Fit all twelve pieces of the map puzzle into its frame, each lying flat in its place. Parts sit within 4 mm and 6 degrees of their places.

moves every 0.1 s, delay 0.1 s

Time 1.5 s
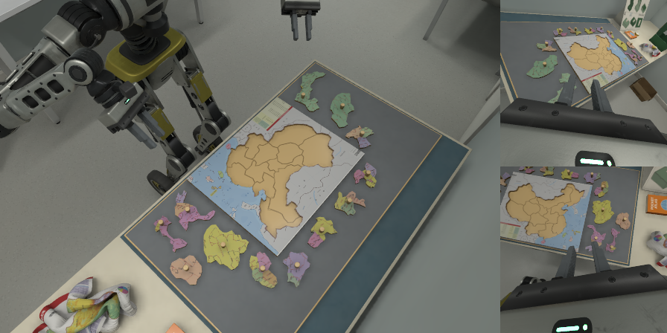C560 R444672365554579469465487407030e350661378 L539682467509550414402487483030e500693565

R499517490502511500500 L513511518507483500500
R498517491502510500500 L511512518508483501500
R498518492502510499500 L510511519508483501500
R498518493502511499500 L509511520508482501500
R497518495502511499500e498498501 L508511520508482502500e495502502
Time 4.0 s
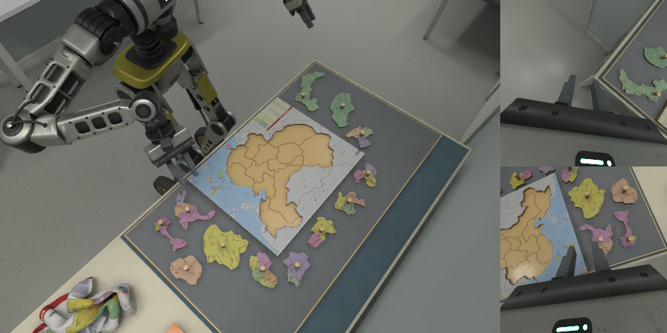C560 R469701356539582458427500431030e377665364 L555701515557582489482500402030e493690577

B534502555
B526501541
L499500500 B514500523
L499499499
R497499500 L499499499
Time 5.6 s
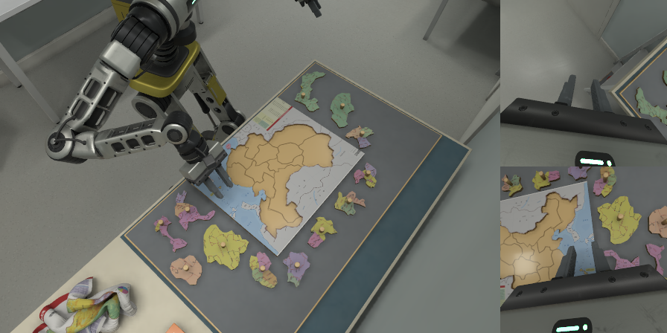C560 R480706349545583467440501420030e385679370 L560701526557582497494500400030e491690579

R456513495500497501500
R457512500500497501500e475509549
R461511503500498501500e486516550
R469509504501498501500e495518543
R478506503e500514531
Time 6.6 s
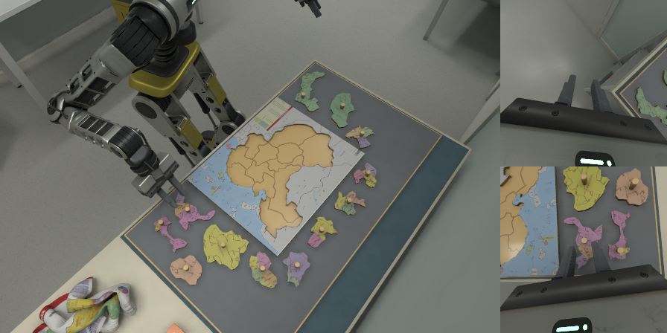C560 R451715347545584470445500417030e371689405 L560701526557582497494500400030e491690579

R511521492
R513523491
R511518493
R506510496
hold
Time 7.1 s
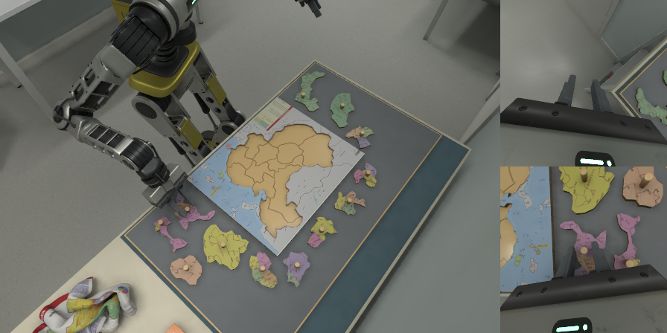C560 R456724343545584470445500417030e375693402 L560701526557582497494500400030e491690579

hold
R500500501500500500470
hold
hold
hold
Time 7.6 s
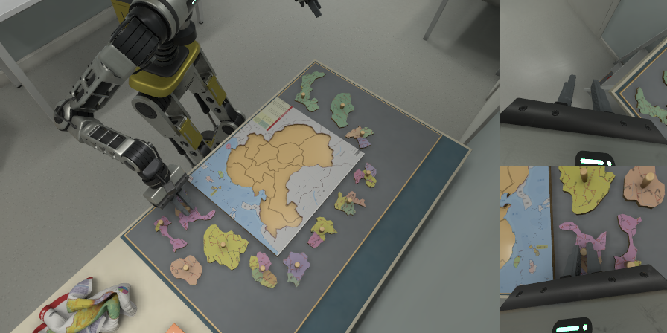C560 R456724343545584470445500417012e375693402 L560701526557582497494500400030e491690579

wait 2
R501488500
R505476499
R520473497
R536478496
R548487495
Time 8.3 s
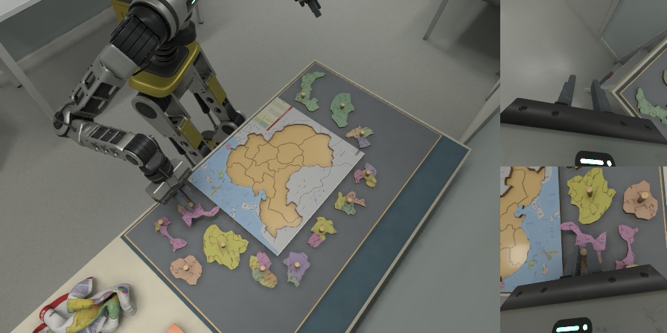C560 R462715343545584470445500417012e376692396 L560701526557582497494500400030e491690579

R552494495500499500500
R553498495
R554500496
R554500496
R554499495
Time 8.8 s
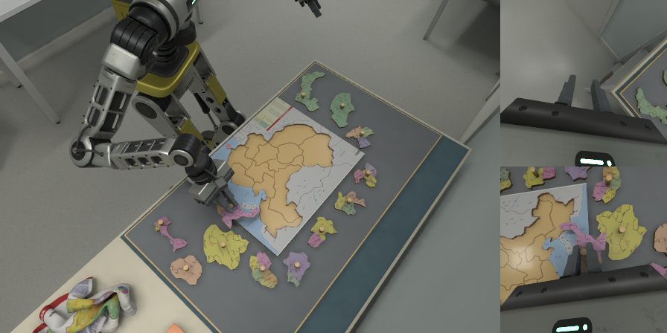C560 R492713340545585471445500416012e400689368 L560701526557582497494500400030e491690579

R554500495
R552502496500499499500
R541510498
R528517499
R514518500
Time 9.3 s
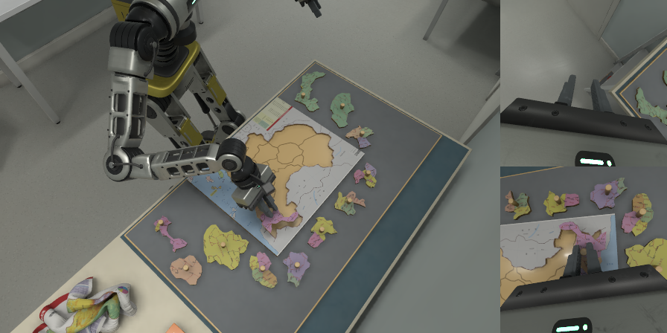C560 R515717338545584471445500416012e421690362 L560701526557582497494500400030e491690579

R505512501
R500507501
hold
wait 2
R500501500
R500502499
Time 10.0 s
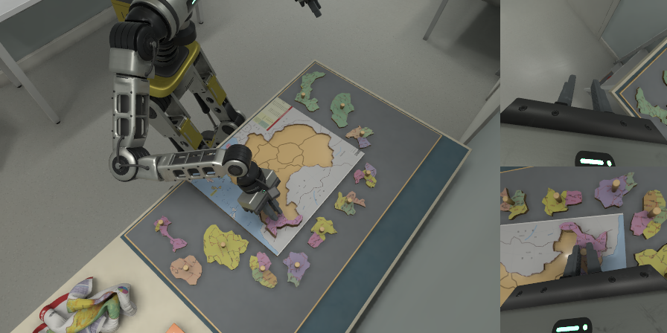C560 R516720338546584471446501416012e422692363 L560701526557582497494500400030e491690579

R500503499
R500504499
R500505499
R499505499
R499504500
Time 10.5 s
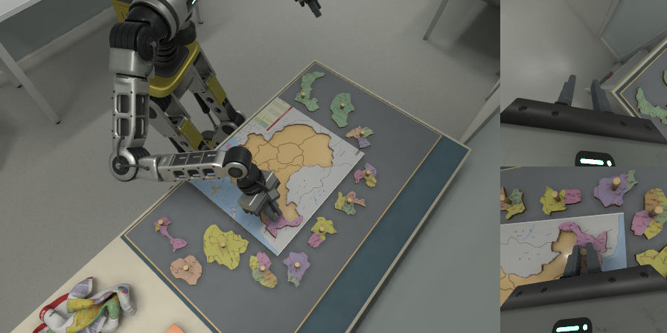C560 R516722337546584471446501416012e422692363 L560701526557582497494500400030e491690579

hold
hold
R500500500500501501518
hold
hold
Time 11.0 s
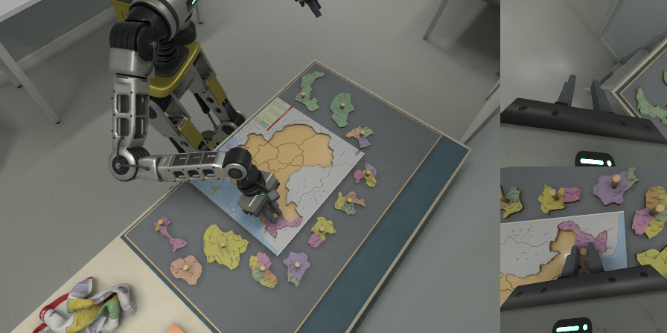C560 R516723337545585471445500417030e422692363 L560701526557582497494500400030e491690579

hold
R500494500
R500484499
R495478489499499499500e498492494
R488480474499497499500e490488492
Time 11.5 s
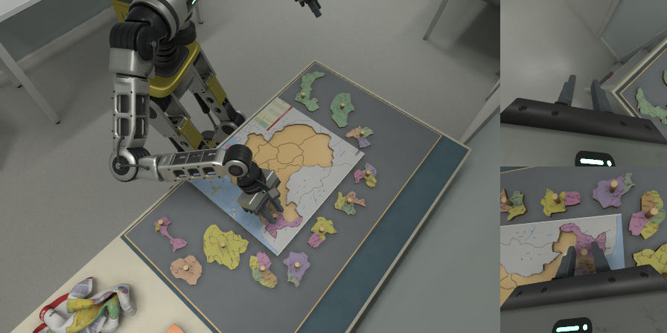C560 R515717336545584470445500416030e422690362 L560701526557582497494500400030e491690579

R482488463500496500500
R480496457500495500500
R480501456499495499500
R480502457499496499500
R483502463499496499500
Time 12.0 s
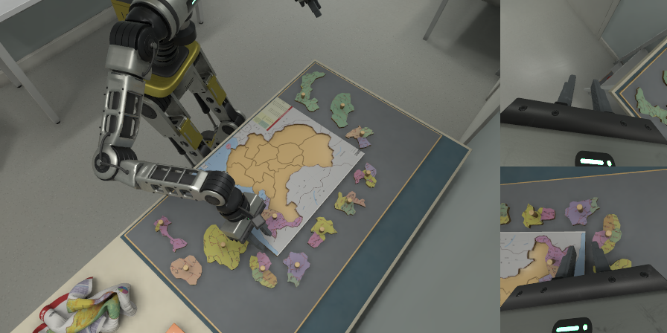C560 R505715314548583474452500412030e414683358 L560701526557582496494500400030e491690579

R487501472
R492501483500498500500
R496500493
R499500498
hold
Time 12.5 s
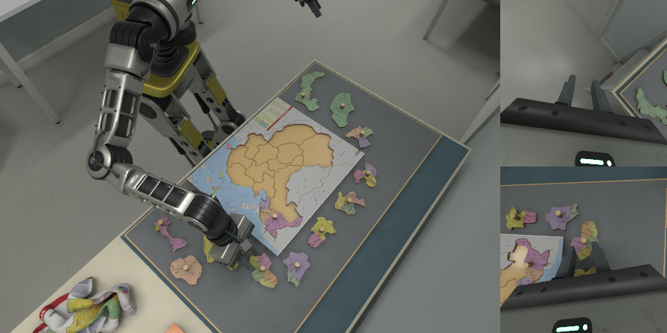C560 R501715306550583475456500410030e413681357 L560701526557582497494500400030e491690579

hold
R507510497
R513520494
R515524494e519512504
R512519495e516510504
R507511498e509506503
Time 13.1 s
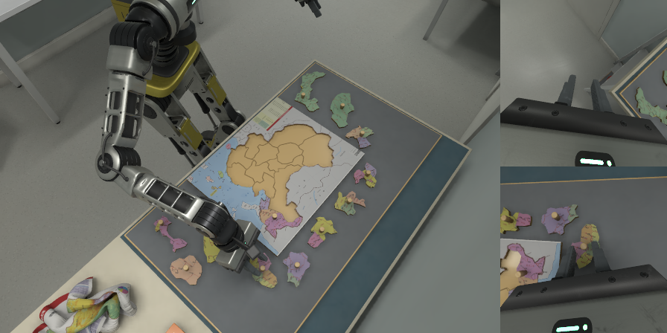C560 R506723303550583475455500411030e420685358 L560701526557582497494500400030e491690579

hold
hold
R499500500500500500470
hold
hold
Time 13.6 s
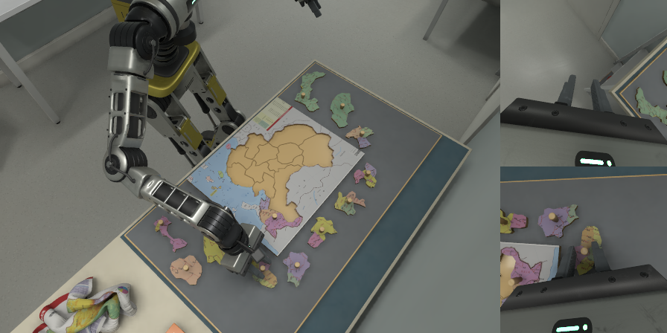C560 R507725303549583475455500411014e421685358 L560701526557582497494500400030e490690579

hold
hold
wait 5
R500488500
R502477501
R514472507499497500500
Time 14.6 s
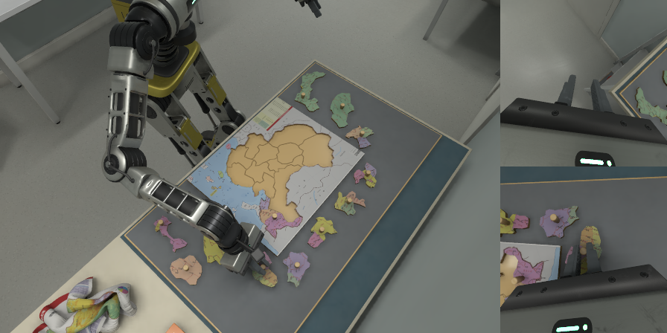C560 R507720303550583475455500411012e421683357 L560701526557582497494500400030e491690579

R524477515500493501500
R520486530500491501500
R508495543500492500500
R496500550500494499500e477508507
R488500550501495499500e473507508
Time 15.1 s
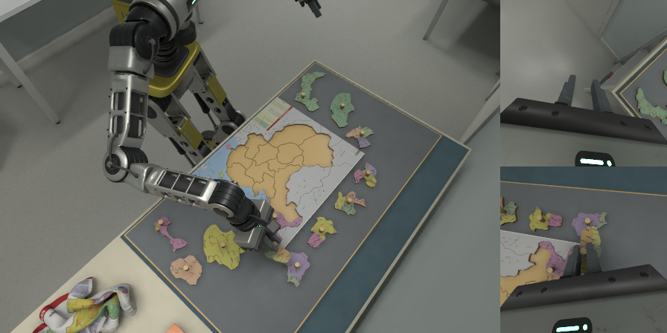C560 R513713320552583481467499406012e420683357 L560701526557582497494500400030e491690579

R483501549501495500500e471504508
R481500548500496500500e471502509
R479500547500497500500e473503511
R479501547501497500500
R478501547501497501500
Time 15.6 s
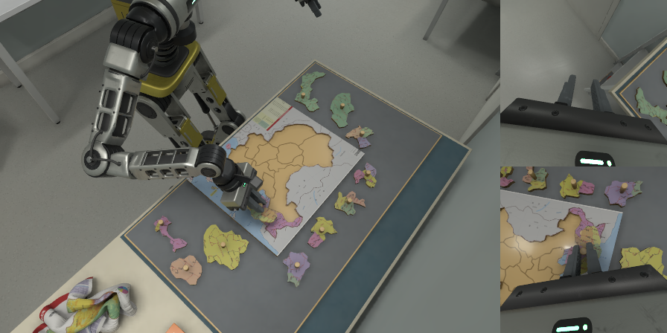C560 R504713346554583485474499403012e405686363 L560701526557582497494500400030e491690579

R478501547500497501500
R478502546500497500500
R479505543
R483511534500498500500
R489515523
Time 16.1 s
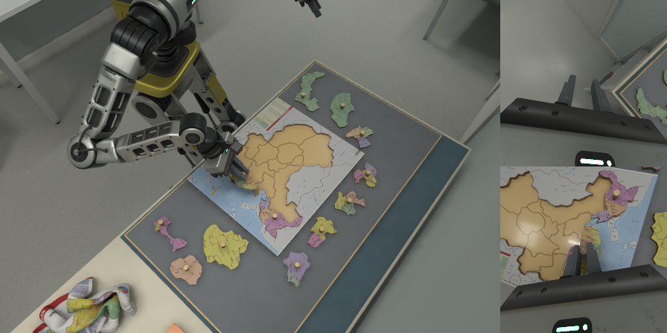C560 R493716369554583487478499402012e394689372 L560701526557582497494500400030e491690579

R495515511
R498512504
R500507500
hold
hold
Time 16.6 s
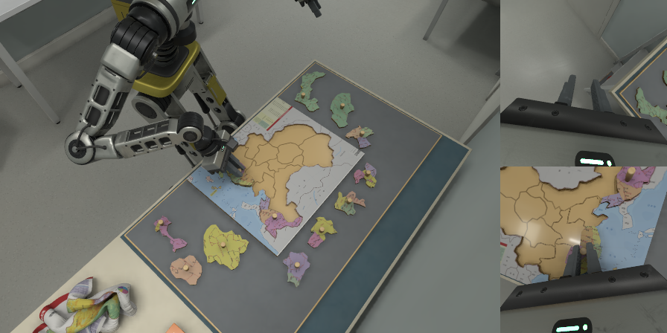C560 R491721372554583488479499402012e391691375 L560701526557582497494500400030e491690579

R500500500
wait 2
R500501501
R500502501
R500503501
R500503500
R500504500
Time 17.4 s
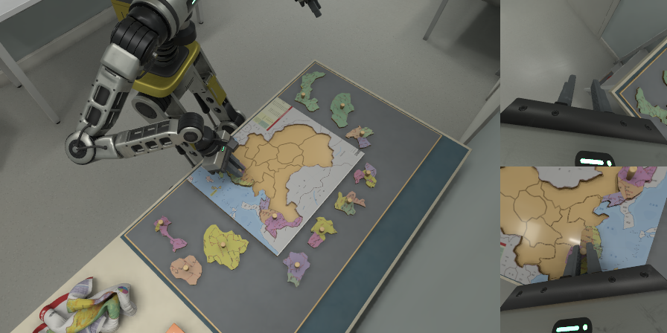C560 R491722372554583488479499402012e391691376 L560701526557582497494500400030e491690579

R500505499
hold
hold
R499501500
hold
hold
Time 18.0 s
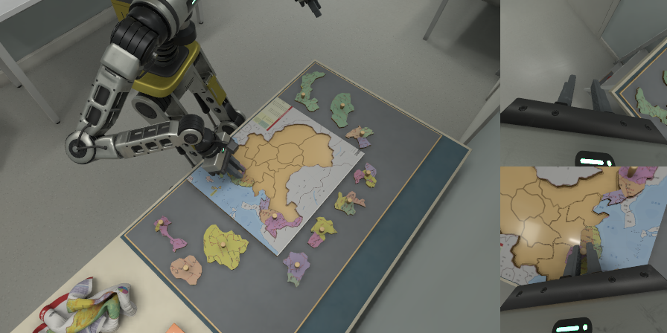C560 R491723372554583488479499402012e391691376 L560701526557582497494500400030e491690579

R500501500500500501518
hold
hold
hold
R500498500
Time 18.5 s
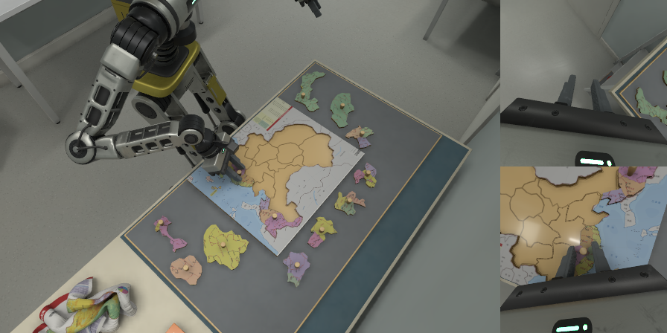C560 R491723372554584488478499402030e391691376 L560701526557582497494500400030e491690579

R501488498499499500500
R502478492
R506479476500498500500
R511485460501497500500
R513491450501496499500
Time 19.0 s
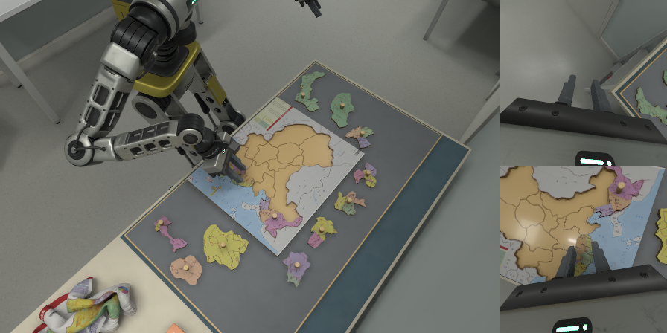C560 R493716365554584488481499402030e393688372 L560701526557582497494500400030e491690579

R512495448500496499500
R511498447499496499500
R509500447500496500500
R504501447500495500500
R498501448500494499500
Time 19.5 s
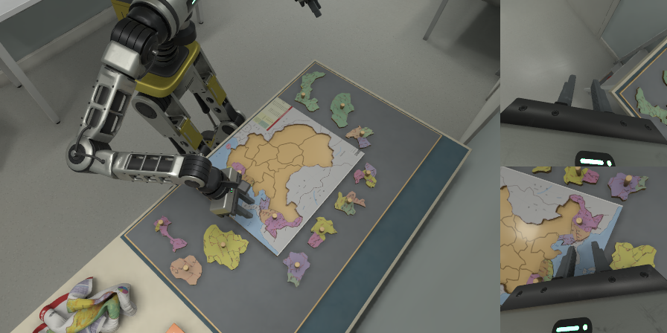C560 R499714334555583494490500401030e401680361 L560701526557582497494500400030e491690579

R484502454500493499500
R471502462499492499500
R459502478499491499500
R454502492500492499500e479510517
R459502500500494500500e480511518
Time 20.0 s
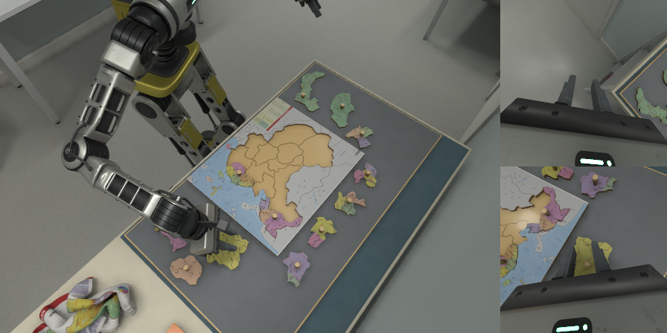C560 R483715318557582502504500400030e396679363 L560701526557582496494500400030e490690579

R470502503500496500500
R485501503
R495500501
hold
hold
R508511501
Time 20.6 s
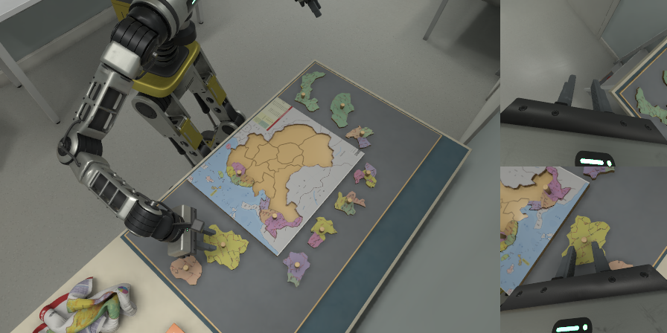C560 R475715319557582504508500400030e393682367 L560701526557582497494500400030e491690579

R515520501
R516523500
R513518500
R507511501
hold
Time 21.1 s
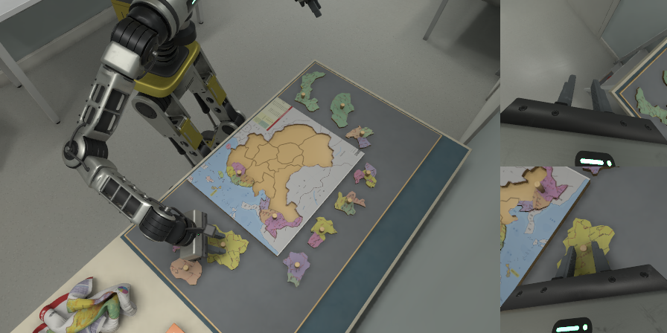C560 R481724319557582504508500400030e396683365 L560701526557582497494500400030e491690579

R500500500
R500499500500500500470
hold
R500500500
hold
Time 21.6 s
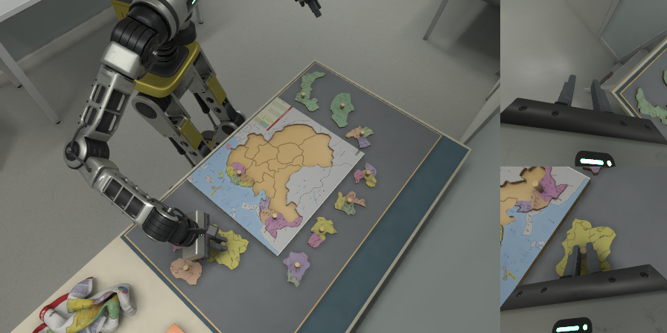C560 R481724319557582504508500400012e396683365 L560701526557582497494500400030e491690579

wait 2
R501488501
R503476503500502501500
R513473513500506501500
R524478525500511500500
R531487533500515500500
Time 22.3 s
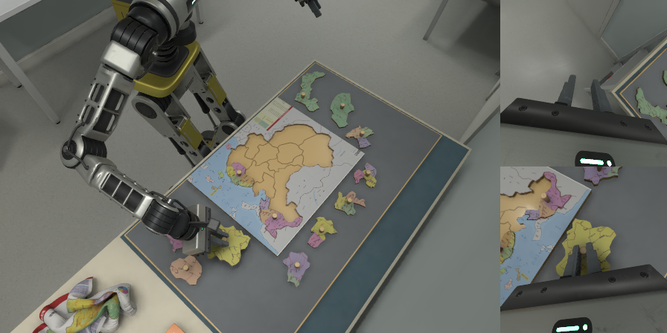C560 R485716323557582501501500400012e396681364 L560701526557582497494500400030e491690579

R534495536500517500500e509504498
R536499537500517499500
R536499537500517499500
R535500537501517500500
R535500537501517500500e540519498
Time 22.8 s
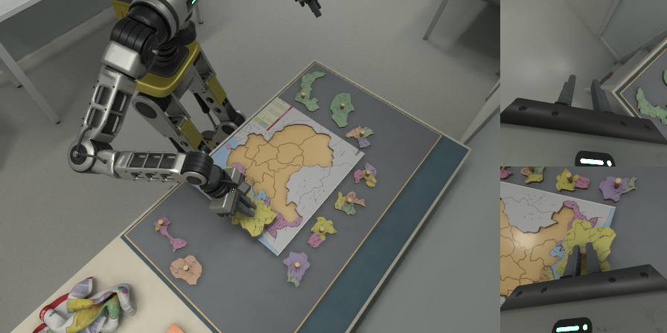C560 R503714342554582483472499404012e405683361 L560701526557582497494500400030e490690579

R535500537501517500500e548528505
R535499537500517500500e554531512
R535499537500517500500e558527517
R535499538500517499500e558514514
R534499538500517499500e557502509
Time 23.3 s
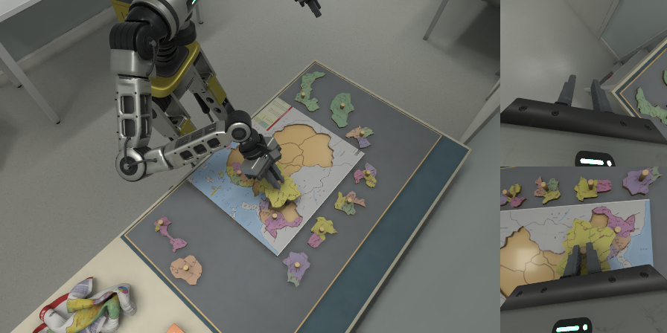C560 R522714362546582468443500418012e434696367 L560701526557582497494500400030e491690579

R534499538500516500500e558494508
R534500538501516500500e559490512
R534500538500517500500e558486516
R533500539500517500500e557482520
R532502537500515500500e552480523
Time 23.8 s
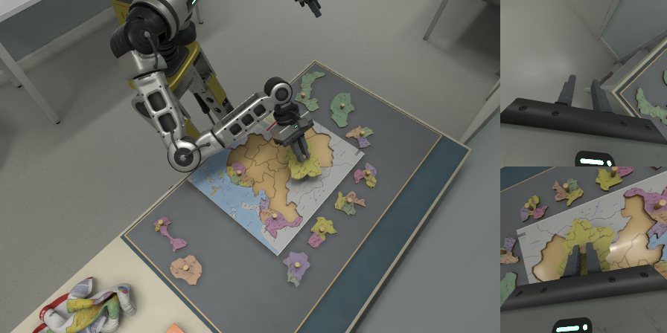C560 R540714382534582454420499439012e466690374 L560701526557582497494500400030e491690579

R524510528500512499500e537483518
R516516518501508499500e522488511
R507516508e509493504
R502512503501501500500e502496499
R500507500e501497498
